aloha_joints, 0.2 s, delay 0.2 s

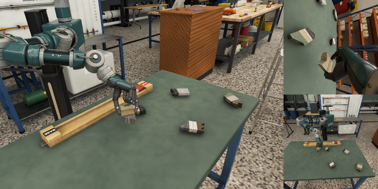R joints 60 110 -70 122 52 -46 14, 401 -523 95, 7 -55 -84, 99 15 -1, 29, tips 15 16 124, 15 76 125, 6 45 62, -10 42 56, -22 42 51. Torso joints 630. Base. Camera 453 -1128 504, 1 87 -49, 100 -2 -3
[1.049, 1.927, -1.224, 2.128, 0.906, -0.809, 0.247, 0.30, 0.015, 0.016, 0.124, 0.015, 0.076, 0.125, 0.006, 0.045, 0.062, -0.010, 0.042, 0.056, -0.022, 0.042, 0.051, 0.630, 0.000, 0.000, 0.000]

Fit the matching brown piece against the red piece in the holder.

[1.058, 1.711, -1.137, 2.337, 0.728, -1.409, 0.721, 0.15, 0.015, 0.031, 0.122, 0.016, 0.062, 0.123, 0.006, 0.045, 0.062, -0.011, 0.043, 0.055, -0.022, 0.042, 0.052, 0.630, 0.000, 0.000, 0.000]
